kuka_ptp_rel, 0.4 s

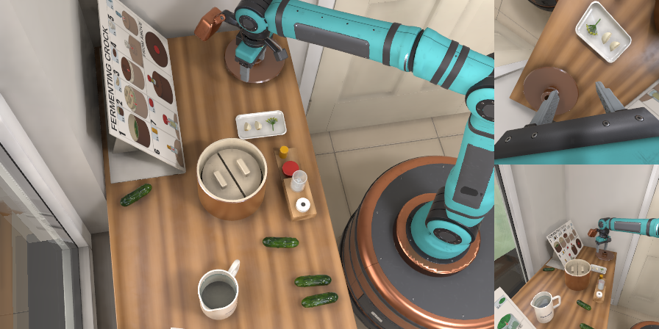R joints 27 7 97 0 76 3, 651 -302 915, 0 0 -100, 50 87 0, 70. Camera 711 583 2224, -3 -42 -91, -100 0 4

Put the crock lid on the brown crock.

PTP_REL {A1 5.52, A2 3.66, A3 -1.70, A4 -0.05, A5 -1.80, A6 -13.46}
